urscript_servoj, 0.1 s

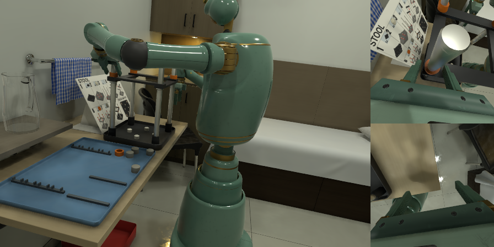R joints 7 45 1 131 160 163 137, 330 -347 899, 0 0 -100, 0 -100 0, 110. L joints 92 42 -76 85 -88 87 -76, 546 120 1088, -1 -67 -75, -100 2 0, 54. Torso joints 328. Base. Camera 24 1171 1231, 15 -94 -29, -98 -19 11
servoj([0.1196, 0.7871, 0.0197, 2.2894, 2.7898, 2.8492, 2.3991]) # right
rq_move(0) # right
servoj([1.6128, 0.7253, -1.3221, 1.4781, -1.5435, 1.5100, -1.3225]) # left
rq_move(130) # left
set_torso([0.328])
set_base([0.000, 0.000, 0.0000])

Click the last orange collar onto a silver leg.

servoj([1.6229, 0.7324, -1.3205, 1.4756, -1.5403, 1.5256, -1.3312]) # left
